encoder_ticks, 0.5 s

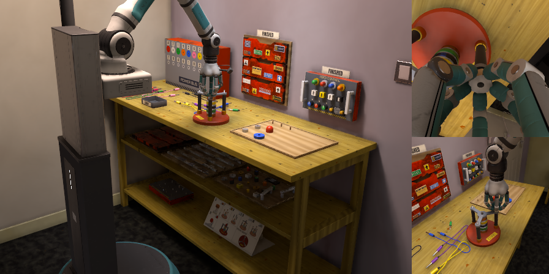R joints -10 35 107 0 38 -151, 567 92 163, 0 0 -100, -95 32 0, 23, tips 0 -19 146, 18 -5 146, 11 16 146, -12 16 147, -17 -6 146. Torso joints 837. Base. Camera -574 -1649 704, 51 79 -35, 84 -54 1
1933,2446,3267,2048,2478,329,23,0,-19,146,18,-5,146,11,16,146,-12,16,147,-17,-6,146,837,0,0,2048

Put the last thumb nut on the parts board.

1960,2418,3264,2047,2510,383,8,0,-8,140,5,-1,139,6,5,140,-4,1,138,-4,-1,138,837,0,0,2048
